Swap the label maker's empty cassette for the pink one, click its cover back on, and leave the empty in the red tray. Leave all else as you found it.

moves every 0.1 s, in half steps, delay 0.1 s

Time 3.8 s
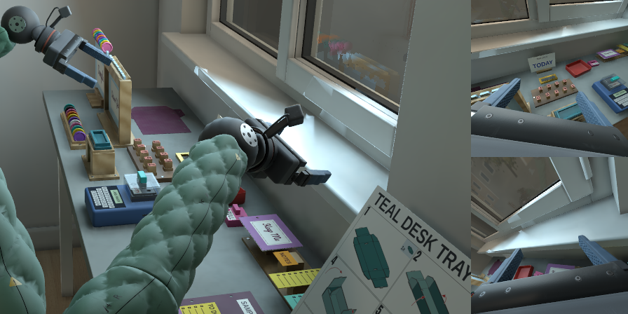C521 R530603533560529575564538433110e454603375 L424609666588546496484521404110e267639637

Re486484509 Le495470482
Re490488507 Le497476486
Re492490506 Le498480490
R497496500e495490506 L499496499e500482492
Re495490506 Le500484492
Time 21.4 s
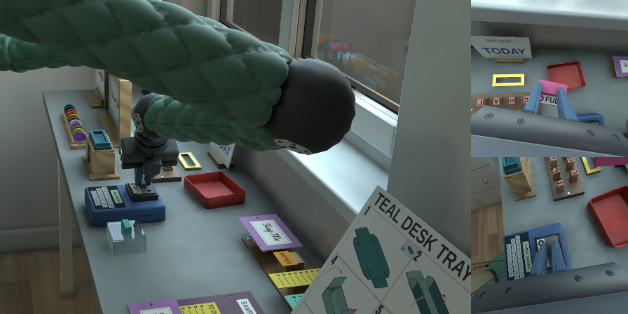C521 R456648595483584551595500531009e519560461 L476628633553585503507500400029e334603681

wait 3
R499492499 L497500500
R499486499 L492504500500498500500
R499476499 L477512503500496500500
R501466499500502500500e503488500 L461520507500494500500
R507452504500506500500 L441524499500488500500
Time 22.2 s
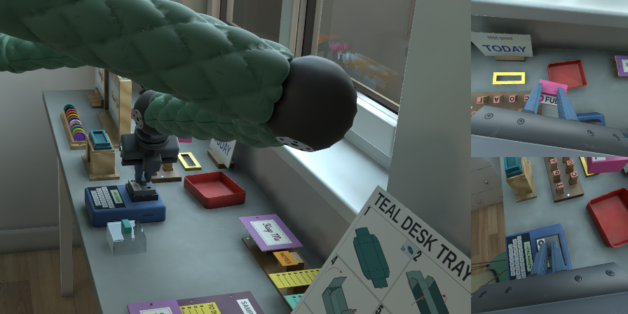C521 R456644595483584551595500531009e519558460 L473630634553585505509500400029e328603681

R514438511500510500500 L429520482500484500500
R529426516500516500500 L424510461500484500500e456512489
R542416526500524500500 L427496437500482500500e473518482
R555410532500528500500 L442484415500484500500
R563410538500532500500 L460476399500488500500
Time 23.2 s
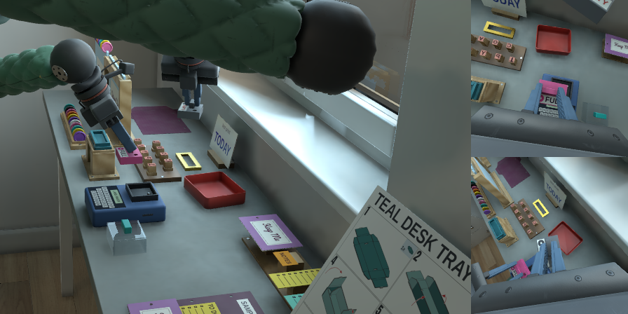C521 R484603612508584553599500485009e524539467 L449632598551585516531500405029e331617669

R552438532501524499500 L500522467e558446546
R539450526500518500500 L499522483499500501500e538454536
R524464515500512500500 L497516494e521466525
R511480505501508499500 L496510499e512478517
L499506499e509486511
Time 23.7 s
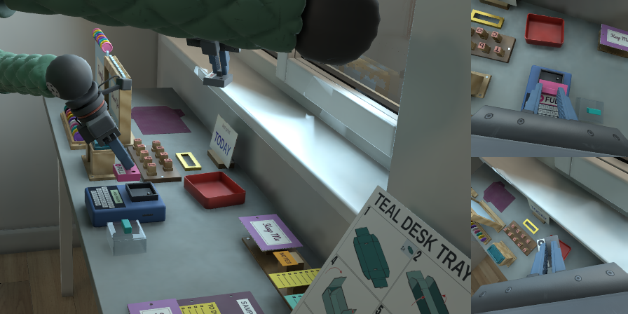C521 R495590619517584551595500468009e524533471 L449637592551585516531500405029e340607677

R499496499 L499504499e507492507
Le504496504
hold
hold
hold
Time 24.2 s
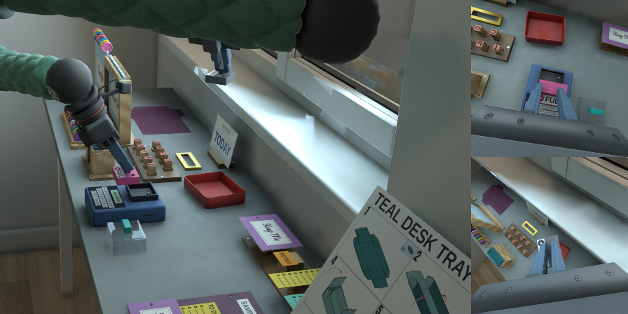C521 R495590619518584551595500467009e524533471 L449638592550585516531500405029e340606678

L507498501
L517500505
L526506508
L527510509
L524516509501498499500
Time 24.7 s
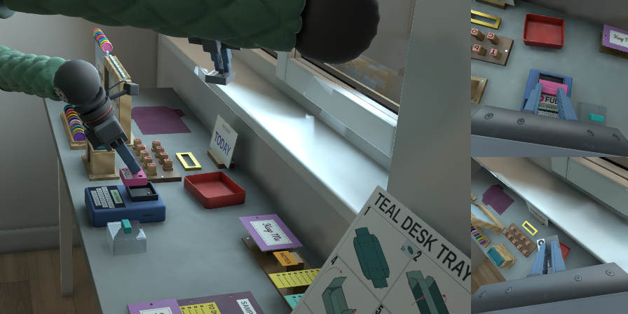C521 R495590619518584551595500467009e524534471 L454640594550585516531500405029e343606677

L520518505
L510520501e506498500
L501520499e504494504
L499518499e506490508
L499514499e510486512
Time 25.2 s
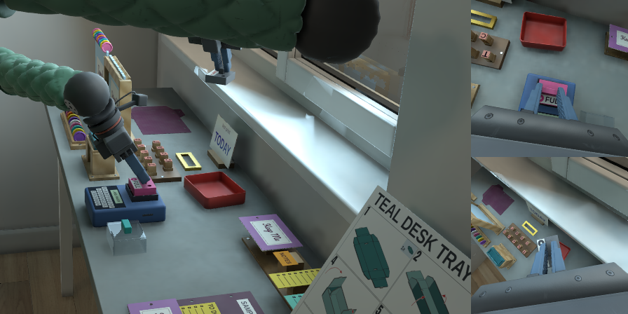C521 R495590619518584551595500467009e524533471 L457646595551584517532500405029e344606677

L500510500e512486511
L499506499e509488508
hold
hold
hold
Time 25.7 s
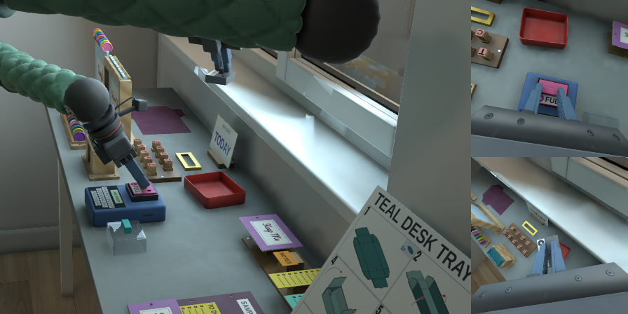C521 R495590619518584551595500467009e524533471 L457648595551584517532500405029e345604679

L499498499499500501523
hold
hold
hold
L499492499
L499484499
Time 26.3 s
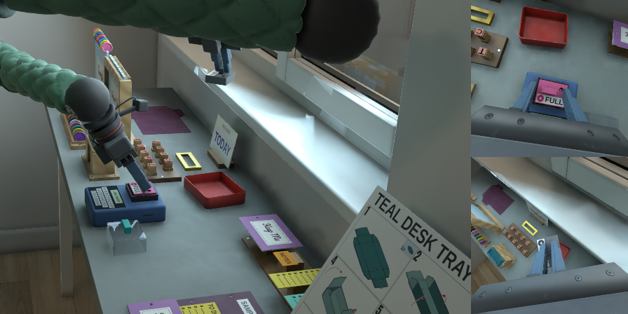C521 R495590619518584551595500467009e524533471 L457648595550585517532500405052e345603679

L498472493501506499486
L498464487501516499500
L498460476500530500500
L498464465499542501500
L499472455500552500500e518456528
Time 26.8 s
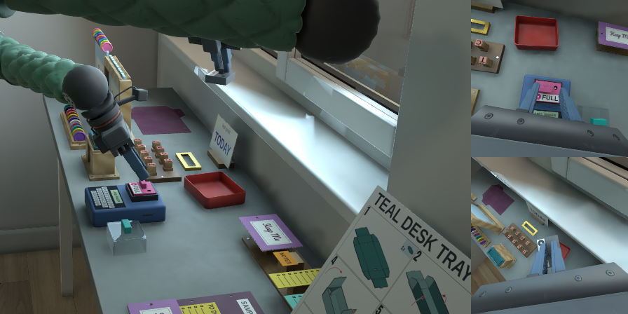C521 R495590619518584551595500467009e524533471 L457640591553585508516500401038e347598683

L497482448500560500500
L494488442500566500500
L494494439499566501500
L493496441499566501500e542454517
L491498442500564500500e549452516
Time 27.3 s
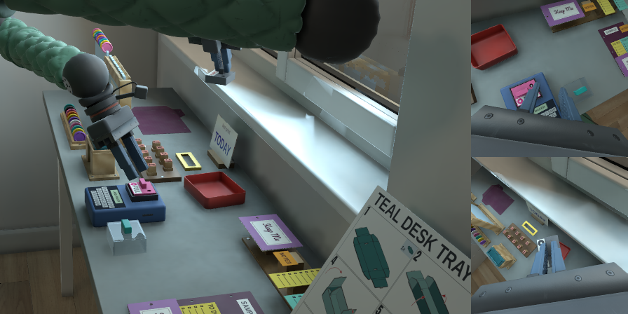C521 R495590619518584551595500467009e524533471 L456637576548585478459500409038e354586688

L493502444501564501500e554456510
L491506445501566501500e561456502
L490510447500564500500e562458501
L490516455500554500500e558468497
L492518468500544500500
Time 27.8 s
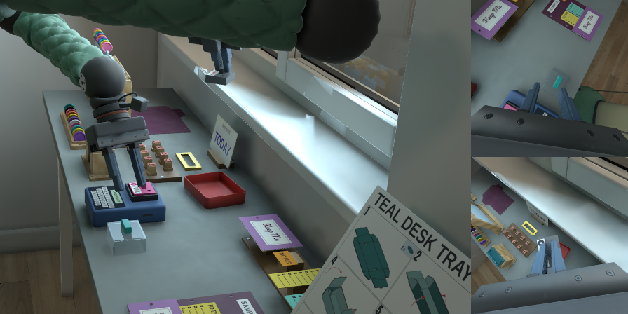C521 R495590619518584551595500467009e524534471 L454639562527585455414501449038e370576689

L492516479500530503500
L495514487500518503500
L497510494500508500500
L497506497
hold
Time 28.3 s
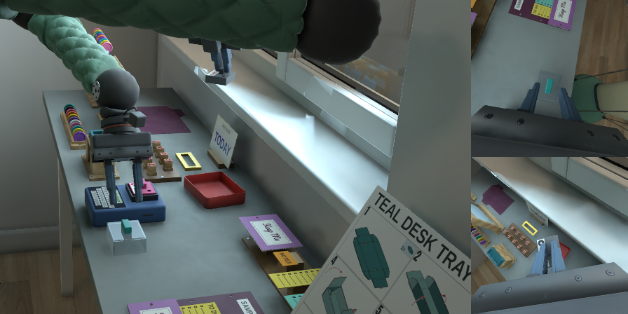C521 R495590619518584552595500467009e524533471 L453643558517586451405500468038e375575687

L499500499
hold
hold
hold
L497502497
L500510494
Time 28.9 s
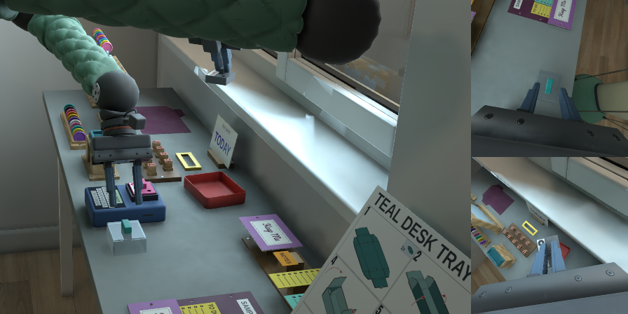C521 R495590619518584552595500467009e524533471 L453644558517586451405500468038e375575687

L500518492
L500522489
L500526489
L501526490
L500522494
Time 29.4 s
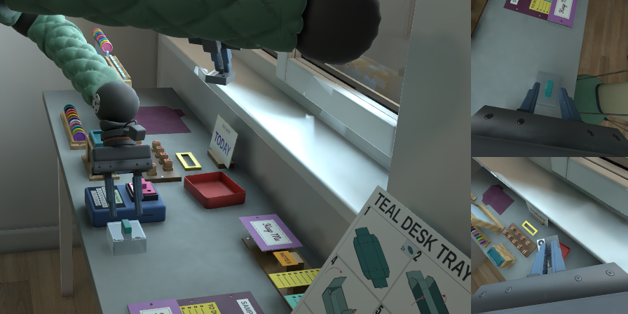C521 R495590619518584552595500467009e524533471 L453650555517586451405500468038e375580684

L498514496
L497508497
L499504499
hold
hold
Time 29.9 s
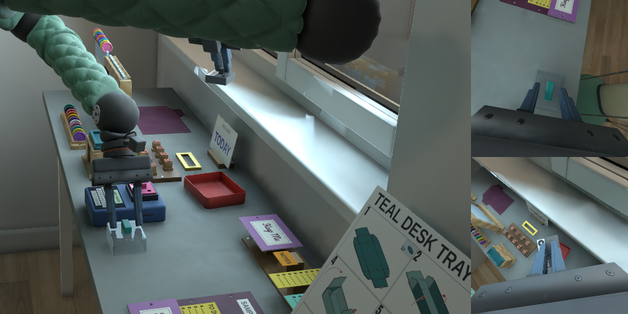C521 R495590619518584552595500467009e524533471 L453654555517586451405500468038e375582683

L499498499500500500462
hold
hold
hold
hold
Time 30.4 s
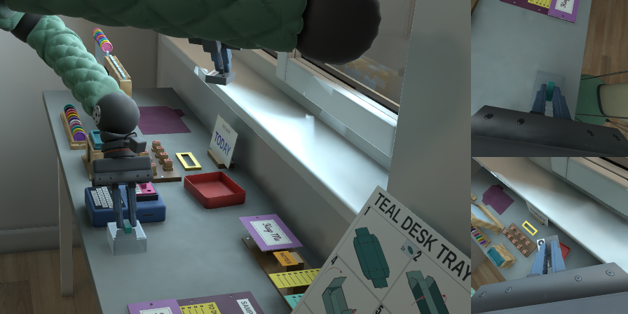C521 R495590619518584552595500467009e524533471 L454654554517586451405500468013e375582683

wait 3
L497490500e509488503
L497480500
L500464503
L504448507
L508430521500502500500
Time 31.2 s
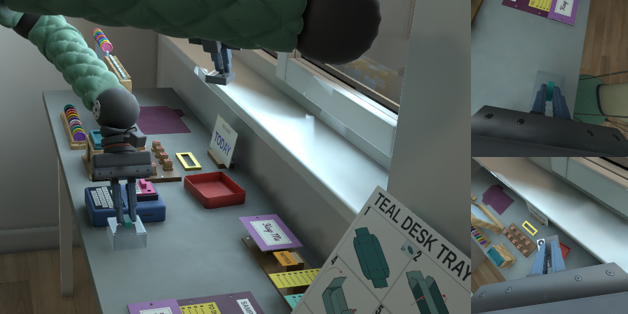C521 R495590619518584552595500467009e524533471 L454649555517586451405500468013e376577685

L510422539
L509424561500502500500e478434537
L505434579
L501454595
L496476601
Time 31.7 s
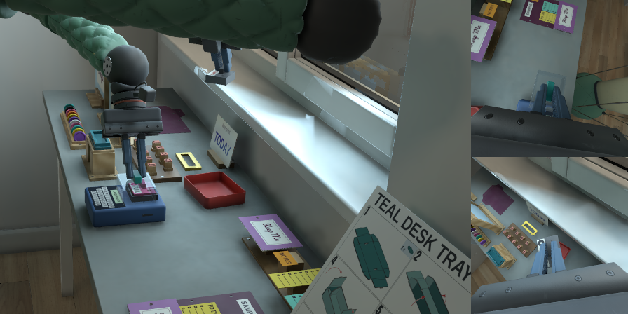C521 R495590619518584552595500467009e524533471 L457630571516586451405500469013e367562696

L496492589
L498506575500498500500e454480520
L497518550e472494509
L498520528
L499520510
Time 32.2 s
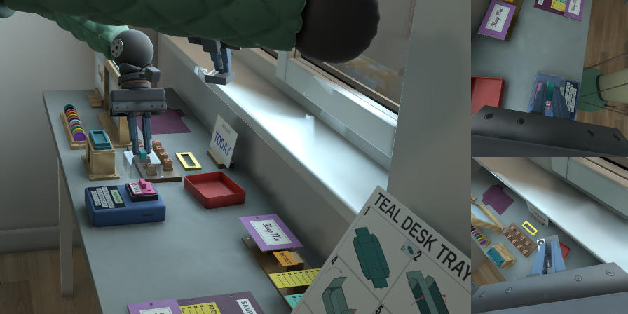C521 R495590619518584551595500467009e524533471 L456631591517585450405500468013e355557700

L499516501
L498510496
L498504496
L499502499
L499500499
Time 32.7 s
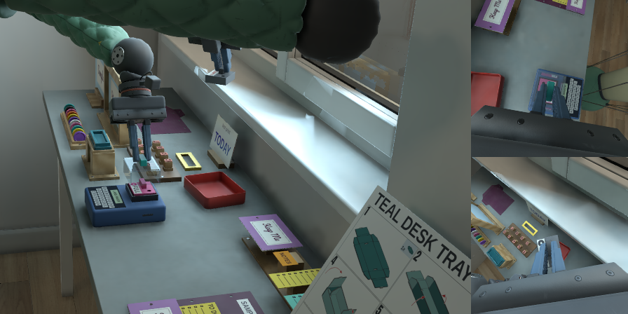C521 R495590619518584551595500467009e524533471 L456635592517585451405500468013e355559700

hold
hold
L500502497
L500506497
L500512497
L500518497
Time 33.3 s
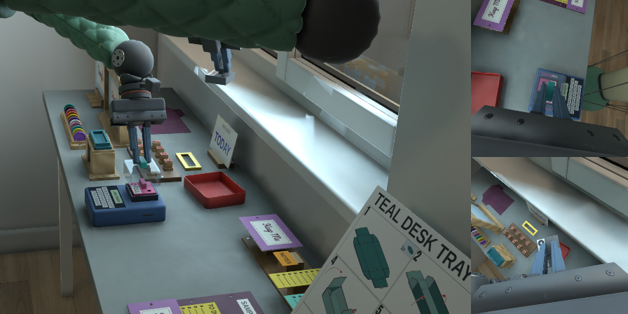C521 R495590619518584551595500467009e524533471 L456636592517585451405500468013e355560700

L500522497
L500522497
L499520499
L499518499
L499516499
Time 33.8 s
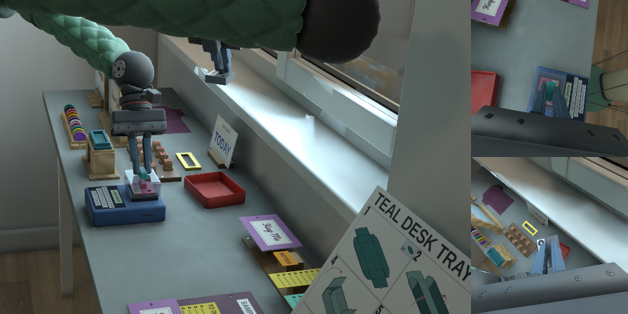C521 R495590619518584551595500467009e524533471 L457643592517585451405500468013e355563699

L499514499
L499518499
L499522499
L499524499
L499526499
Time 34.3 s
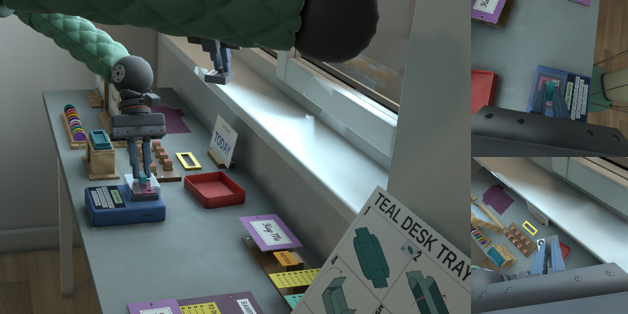C521 R495590619518584552595500467009e524533471 L456644592517585450405500468013e355564698

hold
L499526499504498501500
hold
hold
L499522499e515504495
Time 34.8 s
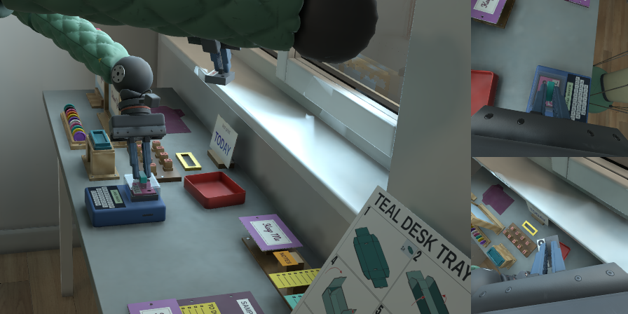C521 R495590619518584551595500467009e524534471 L456644592517585449405500468013e354564698

L499518499
L499510499
L499504499
L499500499
L499496499
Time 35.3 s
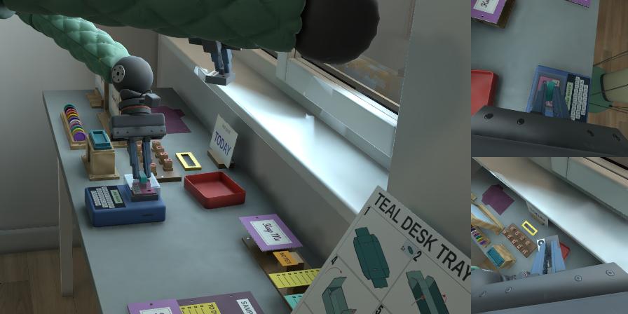C521 R496590619518584551595500467009e524534471 L456644592517585450405500468013e355564699

L499494499
hold
hold
L500494500503500500523
hold
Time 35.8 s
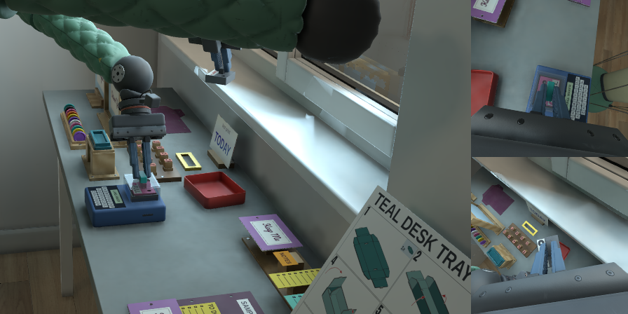C521 R495590619518584551595500467009e524533471 L456644592517585450405500468013e355563699

hold
hold
R499508499 L499496499
R499522499 L499488499
R499544499 L496474502
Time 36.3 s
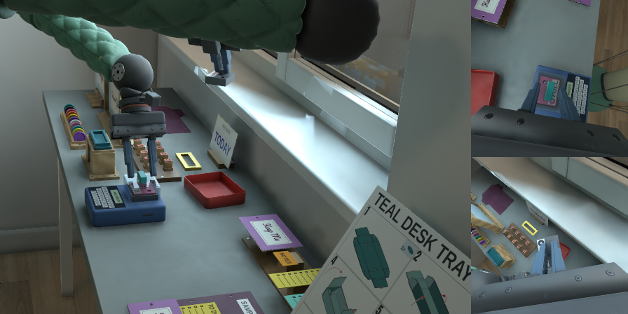C521 R495592619518584551595500467009e524535471 L457642592517586451405500468036e355563699

R500570500 L490458507500498500500
R500596500 L478448520499494501500
R499614499 L466446539497492500500
R497620500499498499500 L451452558497488497500e417460524
R497626500 L437464575497484497500
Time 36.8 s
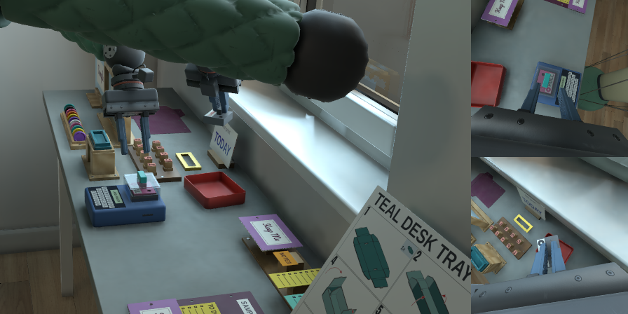C521 R495620619517584551595500468009e522550473 L449630601521585451408501461036e341554704

R500620500 L428480586496484499500
R500616497 L426492590496484499500
R499604499 L429496587496484499500
R500580500 L441498571496486499500e405474496
R503562497 L452498557499490499500e431474495
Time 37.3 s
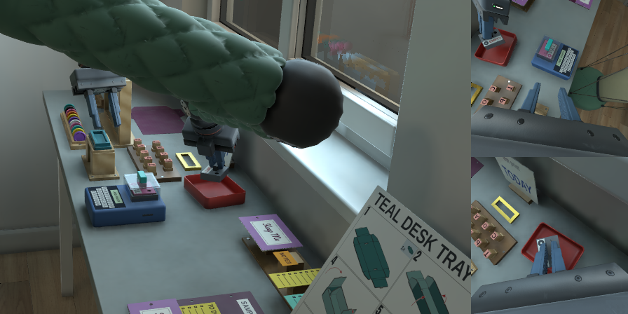C521 R495650620517584551595499468009e517566475 L431627625530582451415500448036e306545706

R501538496 L470496538500494500500
R500518497 L484498520500496500500
R500512497
hold
R499500499
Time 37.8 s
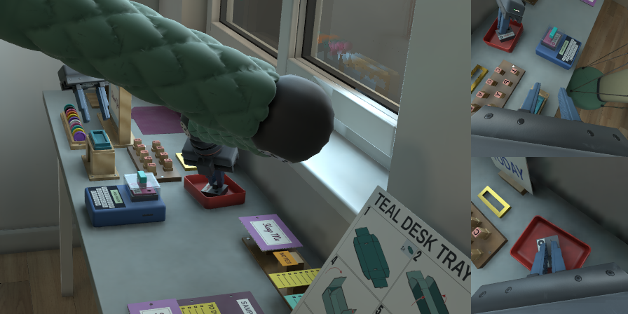C521 R496657620518584551595499468009e516569476 L426627631532582452416500445036e299542705

R499498499500500500523
hold
hold
hold
hold
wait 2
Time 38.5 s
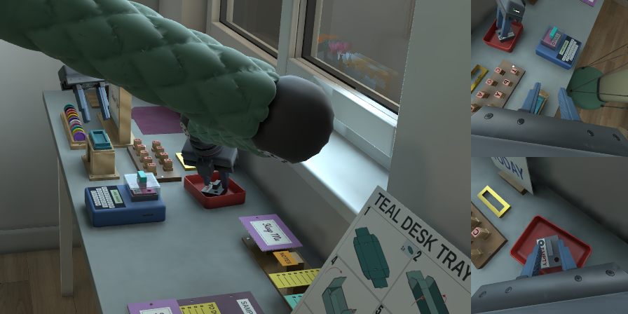C521 R496657620518584551595499468032e516569476 L426627631532582452416500445036e299542705

hold
hold
R500498497
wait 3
R500488497
R500476494
R501458484500498500500
R501444470500494500500
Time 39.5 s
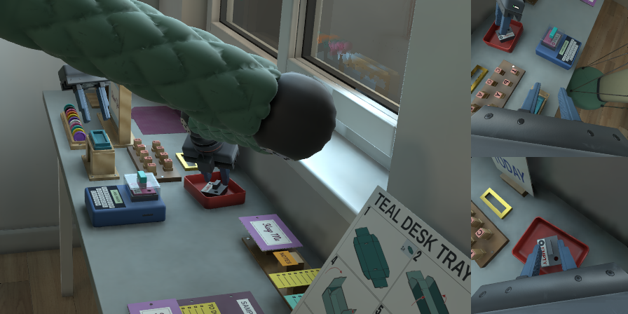C521 R496652619517584551595499469032e517567474 L426627631532582452416500445036e299543705

R501434449503492500500
R502430428503488500500
R503438409503486500500 L498496496
R503448395503484500500
R504456385503484500500
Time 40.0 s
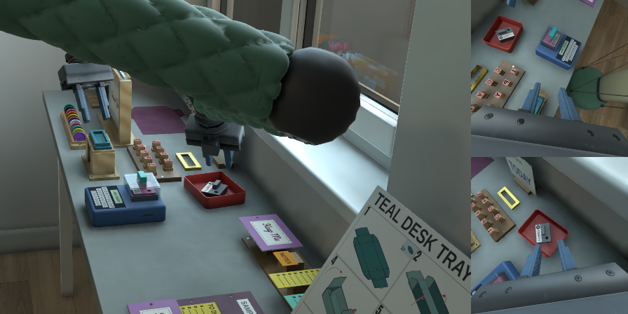C521 R496635598512583555598499480032e519553450 L426627631532582452416500445036e299542705

R504464385501484501500
R504470397501484501500
R503476412500488500500
R502480439500492500500
R500486459501494501500
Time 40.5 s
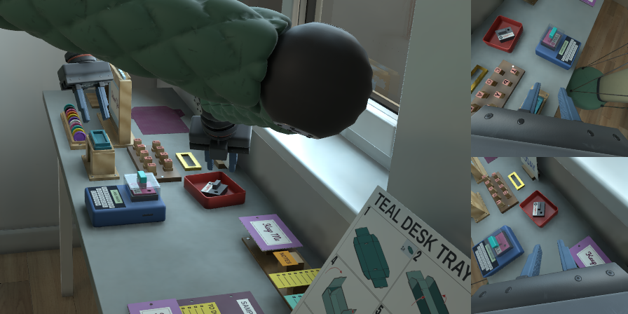C521 R497628573505582557600499492032e514542424 L426627631532582452417500445036e298542705

R499492480
hold
hold
hold
hold
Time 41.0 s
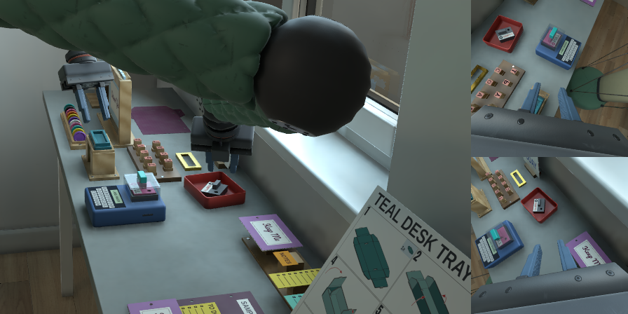C521 R497627570504582557600500493032e513541421 L426627631532582452416500445036e299542705

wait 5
R497498497
hold
R499498499
hold
hold
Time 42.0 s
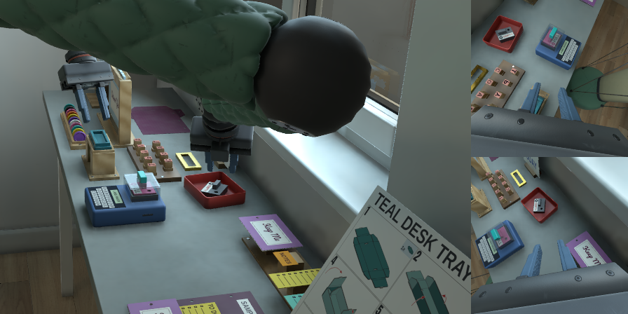C521 R497627570504582557600500493032e513541421 L426627631532582452416500445036e299542705

hold
hold
hold
hold
hold
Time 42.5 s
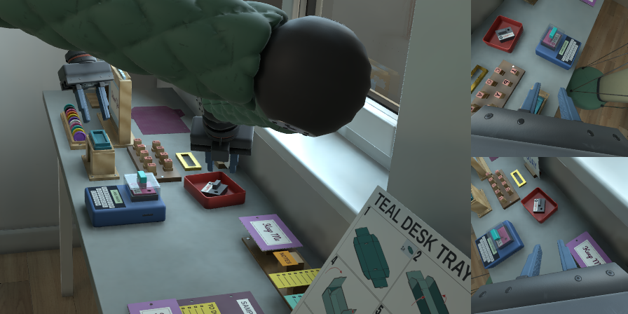C521 R497627570504582557600500493032e513541421 L426627631532582452416500445036e299542705

done
